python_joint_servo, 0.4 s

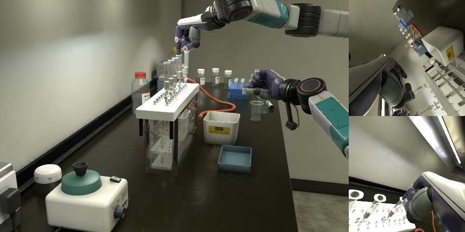R joints 95 0 -81 58 29 -92 84, 719 17 306, 34 -14 -93, 79 -48 37, 0, tips 21 45 80, 17 51 120, 6 37 87, -9 31 78, -20 32 71. L joints 39 37 -58 123 -9 -32 -31, 540 -10 205, 100 -6 0, 6 100 0, 0, tips 17 -34 104, 19 -62 105, 7 -36 87, -9 -32 78, -18 -32 70. Torso joints 473. Camera 498 1061 441, 21 -93 -29, -97 -22 1
right.servo_j([1.657, 0.003, -1.410, 1.017, 0.513, -1.609, 1.458])
right.gripper.move(0.000)
right.move_thumb(0.021, 0.045, 0.080)
right.move_index(0.017, 0.051, 0.120)
right.move_middle(0.006, 0.037, 0.087)
right.move_ring(-0.009, 0.031, 0.078)
right.move_little(-0.020, 0.032, 0.071)
left.servo_j([0.680, 0.653, -1.004, 2.147, -0.161, -0.556, -0.549])
left.gripper.move(0.000)
left.move_thumb(0.017, -0.034, 0.104)
left.move_index(0.019, -0.062, 0.105)
left.move_middle(0.007, -0.036, 0.087)
left.move_ring(-0.009, -0.032, 0.078)
left.move_little(-0.018, -0.032, 0.070)
torso.move(0.473)

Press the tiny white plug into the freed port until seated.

right.servo_j([1.657, 0.013, -1.420, 1.037, 0.523, -1.613, 1.469])
right.move_thumb(0.022, 0.045, 0.080)
right.move_index(0.017, 0.050, 0.119)
right.move_middle(0.007, 0.036, 0.087)
right.move_little(-0.019, 0.032, 0.071)
left.servo_j([0.683, 0.654, -1.004, 2.149, -0.158, -0.559, -0.550])
left.move_index(0.018, -0.063, 0.105)
left.move_little(-0.018, -0.033, 0.071)
torso.move(0.472)
